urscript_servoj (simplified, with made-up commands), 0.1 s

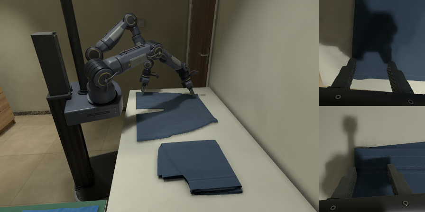R joints -21 85 -9 43 -36 42 56, 713 -5 814, 42 -11 -90, -24 -97 0, 52. L joints -3 52 -5 109 -32 39 17, 373 190 811, -26 6 -96, -24 -97 0, 52. Torso joints 558. Base. Camera 46 -1090 1364, 30 83 -46, 94 -35 -1
right: servoj([-0.3640, 1.4876, -0.1656, 0.7486, -0.6217, 0.7262, 0.9742])
right: rq_move(135)
left: servoj([-0.0552, 0.9044, -0.0801, 1.9073, -0.5550, 0.6830, 0.2945])
left: rq_move(134)
set_torso([0.558])
set_base([0.000, 0.000, 0.0000])

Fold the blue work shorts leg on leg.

right: servoj([-0.3582, 1.5071, -0.1660, 0.7291, -0.6206, 0.7238, 0.9720])
left: servoj([-0.0546, 0.9238, -0.0858, 1.9026, -0.5606, 0.6654, 0.2995])
